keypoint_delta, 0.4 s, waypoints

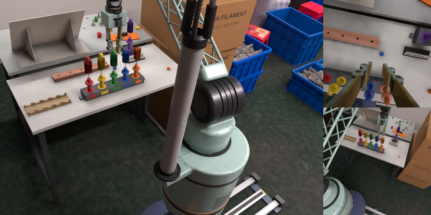R -171 943 1519, 3 100 -5, 79 0 62, 36. Base. Camera 1858, 8 67 74, 99 -11 0

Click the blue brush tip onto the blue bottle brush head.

R502590525491500515495500510 B500500500
